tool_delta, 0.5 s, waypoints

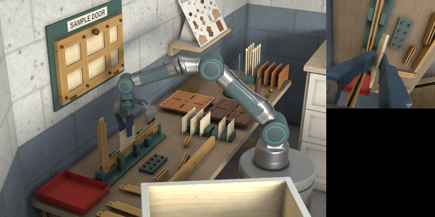R -162 1119 2083, 1 100 0, 88 -1 -48, 13. Base. Camera 1310, 0 43 90, 100 0 0

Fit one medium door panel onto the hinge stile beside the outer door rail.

R449462526502499500487 B500500500
